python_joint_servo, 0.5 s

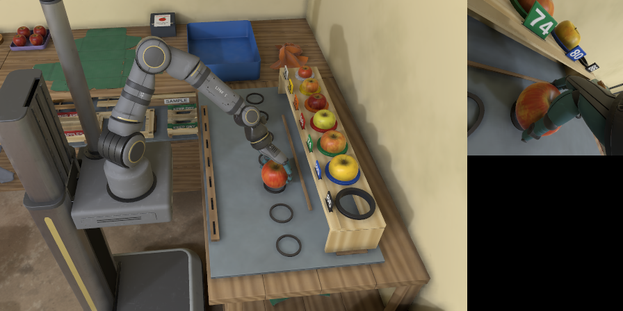R joints -54 31 -50 117 -17 20 68, 504 5 70, 0 0 -100, 77 -64 0, 81, tips 12 -11 103, 18 87 104, 4 85 105. Torso joints 512. Base. Camera 282 -873 1028, 7 71 -70, 99 -10 0
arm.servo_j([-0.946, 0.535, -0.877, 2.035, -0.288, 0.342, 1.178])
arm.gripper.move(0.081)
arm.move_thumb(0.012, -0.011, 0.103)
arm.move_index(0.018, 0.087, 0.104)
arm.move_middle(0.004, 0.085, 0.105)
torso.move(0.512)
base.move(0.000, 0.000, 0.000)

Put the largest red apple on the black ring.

arm.servo_j([-0.804, 0.314, -0.860, 1.799, -0.254, 0.627, 0.844])
arm.gripper.move(0.069)
arm.move_thumb(0.013, 0.018, 0.107)
arm.move_index(0.017, 0.070, 0.108)
arm.move_middle(0.004, 0.074, 0.106)
